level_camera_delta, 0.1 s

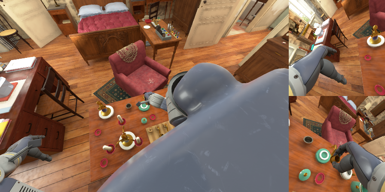R 25 668 370, 0 100 0, -26 0 97, 18, tips 16 32 123, 24 64 125, 6 65 125, -10 43 56, -22 42 51. L -446 484 36, 0 100 0, 71 0 -71, 96, tips 15 12 123, 21 -106 124, 4 -106 125, -13 -107 122, -28 -104 102. Base. Head -45 57. Camera 872, 0 84 54, 100 0 0

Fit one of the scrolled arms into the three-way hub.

R495501502500500499485t503526490i498486495m500486494r500500500l500500500 L495502503500500500500 B501500500
